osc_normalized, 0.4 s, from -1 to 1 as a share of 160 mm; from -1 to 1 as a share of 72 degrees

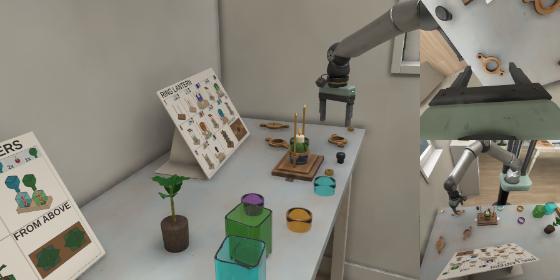R 395 -525 94, 0 1 -100, 92 -38 0, 86. Base. Camera 209 742 489, 45 -83 -34, -89 -46 -6

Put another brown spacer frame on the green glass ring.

[-0.050, -0.159, -0.253, 0.000, -0.001, 0.012, -0.56, 0.000, 0.000, 0.000]
